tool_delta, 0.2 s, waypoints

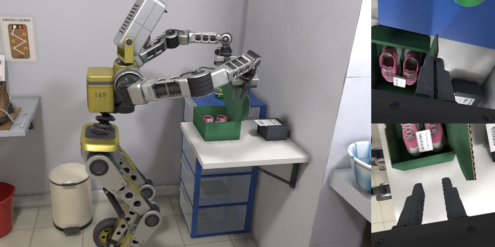R 256 474 1534, -10 89 45, 97 -1 23, 26. L 232 490 1901, 4 100 -8, 98 -2 21, 2. Base. Camera 722, 2 37 93, 100 -5 0

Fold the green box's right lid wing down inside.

R486536481500503500500 L500500500500500500498 B500500500
